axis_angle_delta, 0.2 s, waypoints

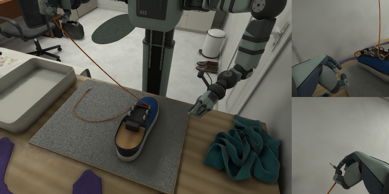R 592 -117 417, 76 44 -48, 64 -39 66, 0, tips 15 30 91, 16 44 92, 5 37 57, -8 35 51. L 521 267 113, 40 -55 -73, -86 4 -51, 7, tips 14 -25 90, 15 -53 92, 6 -36 62, -8 -34 56. Base. Camera 939 224 582, -68 -19 -71, -30 95 3

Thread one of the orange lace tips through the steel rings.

right position: 1.0 -3.9 3.4; rotation: 0.33 -0.92 -0.23 6.0; gripper: 0.0; thumb: 0.1 0.4 -0.2; index: 0.1 -0.3 -0.2; middle: 0.0 0.0 0.0; ring: 0.0 0.0 0.0
left position: 0.0 0.0 0.0; rotation: 0.62 0.64 0.45 0.5; gripper: 0.8; thumb: 0.0 0.1 0.0; index: 0.0 0.1 0.0; middle: 0.0 0.0 0.0; ring: 0.0 0.0 0.0
base: 0.0 0.1 0.0
